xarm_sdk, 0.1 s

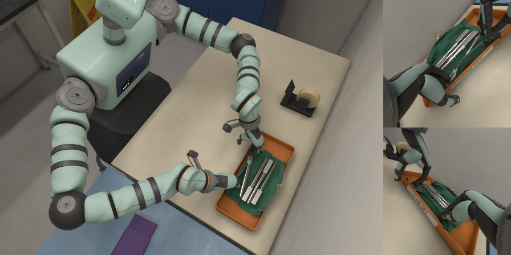R 592 -130 48, 10 37 -93, 90 36 24, 0, tips 9 40 104, 15 39 104, 1 42 107. L 577 6 46, -28 -3 -96, -96 5 28, 40, tips 13 -13 105, 18 -66 105, 4 -66 105. Base. Camera 654 -457 883, -28 44 -85, 85 52 -1
right.set_servo_cartesian([592.0, -130.1, 48.4, 165.4, -17.0, 116.1])
right.set_gripper_position(0)
right.move_thumb(9.0, 40.5, 103.8)
right.move_index(15.4, 39.3, 104.4)
right.move_middle(1.0, 42.3, 107.3)
left.set_servo_cartesian([577.3, 6.3, 46.3, 163.9, -2.3, -92.1])
left.set_gripper_position(419)
left.move_thumb(12.8, -13.3, 104.6)
left.move_index(17.6, -65.7, 105.3)
left.move_middle(3.6, -65.6, 105.3)
base.move(0.0, 0.0, 0.0)

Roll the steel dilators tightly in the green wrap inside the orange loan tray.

right.set_servo_cartesian([591.9, -130.1, 48.3, 165.4, -17.0, 116.2])
right.move_thumb(14.2, 53.1, 99.0)
right.move_index(16.5, 30.5, 100.5)
right.move_middle(4.0, 33.6, 102.7)
left.set_servo_cartesian([577.0, 6.3, 44.4, 164.0, -2.3, -92.1])
left.set_gripper_position(423)
left.move_index(17.6, -65.8, 105.3)
left.move_middle(3.6, -65.5, 105.3)
base.move(0.0, -0.1, 0.0)
